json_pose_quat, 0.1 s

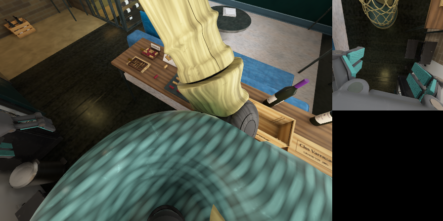R 455 236 448, 0 0 -100, 0 100 0, 112. Base. Head -42 64. Camera 95 -42 822, 33 -29 -90, -67 -74 0
{"arm": {"position": [0.455, 0.236, 0.448], "rotation": [0.000, 0.000, -1.000, 0.000], "gripper": 0.112}, "base": [0.000, 0.000, 0.000], "head": [-0.734, 1.117]}

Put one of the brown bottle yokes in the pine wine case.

{"arm": {"position": [0.456, 0.236, 0.448]}, "base": [-0.063, 0.000, 0.002]}
